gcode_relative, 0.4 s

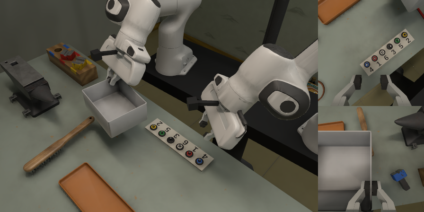R 500 -259 162, 59 -13 -80, -23 -97 0, 3. L 463 86 141, 37 -34 -86, -67 -74 0, 35. Camera 939 323 729, -55 -47 -69, -65 76 0

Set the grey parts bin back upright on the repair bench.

T1 G91 G1 X21.4 Y80.1 Z-20.0 A0.0 B0.0 C0.0 S0.0
T2 G91 G1 X-2.7 Y21.0 Z18.6 A-0.7 B-0.9 C1.0 S34.5
